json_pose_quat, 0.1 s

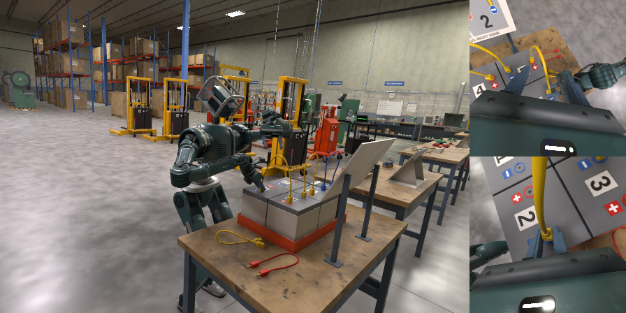R 406 -80 229, 29 59 -75, 90 -43 1, 19. L 437 -58 448, 47 -54 -70, -77 -64 -2, 70. Base. Camera 982 -1221 665, -54 81 -22, 82 56 7
{"right": {"position": [0.406, -0.080, 0.229], "rotation": [0.185, -0.790, -0.501, -0.299], "gripper": 0.019}, "left": {"position": [0.437, -0.058, 0.448], "rotation": [0.156, 0.833, -0.393, 0.356], "gripper": 0.070}, "base": [0.000, 0.000, 0.000]}

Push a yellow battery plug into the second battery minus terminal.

{"right": {"position": [0.408, -0.077, 0.217], "rotation": [0.189, -0.791, -0.500, -0.296], "gripper": 0.000}, "left": {"position": [0.439, -0.057, 0.448], "rotation": [0.157, 0.834, -0.393, 0.355]}, "base": [0.000, 0.000, 0.001]}
